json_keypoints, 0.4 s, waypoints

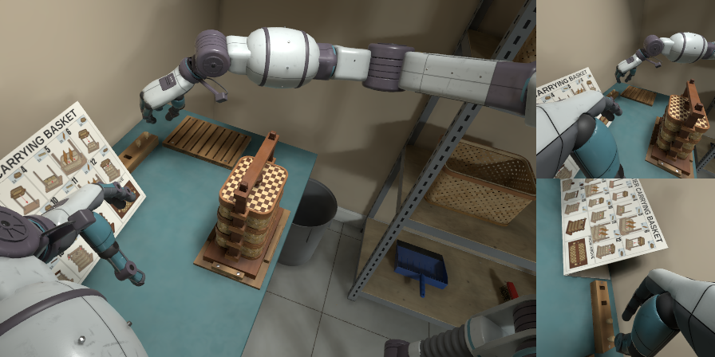R 923 -295 165, 27 -30 -91, 73 68 -1, 12, tips 22 34 153, 24 78 154, 8 54 91. L 742 134 256, -47 -35 -81, -61 80 0, 119, tips 21 26 145, 30 -142 146, 5 -143 148. Base. Camera 487 456 795, 10 -71 -69, -95 -28 15
{"right": {"points": [890.5, -258.2, 274.7, 911.7, -305.6, 165.3, 935.1, -283.7, 165.1], "thumb": [21.7, 34.0, 152.6], "index": [23.7, 78.5, 154.1], "middle": [8.5, 54.4, 91.3]}, "left": {"points": [798.3, 175.9, 353.0, 700.3, 188.8, 255.8, 784.6, 78.3, 255.6], "thumb": [21.4, 25.9, 144.9], "index": [29.9, -141.7, 146.3], "middle": [5.5, -142.6, 147.5]}, "base": [0.0, 0.0, 0.000]}

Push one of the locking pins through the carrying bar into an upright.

{"right": {"points": [937.5, -283.4, 218.1, 975.1, -339.9, 117.7, 997.7, -315.8, 118.1], "thumb": [20.7, 34.3, 153.5], "index": [22.7, 81.7, 155.1], "middle": [8.4, 54.8, 93.0]}, "left": {"points": [798.1, 176.2, 352.8, 700.0, 188.9, 255.6, 784.3, 78.4, 255.4], "thumb": [22.0, 25.6, 145.0], "index": [29.9, -141.9, 146.0], "middle": [6.0, -141.8, 147.7]}, "base": [-0.1, 0.0, 0.000]}
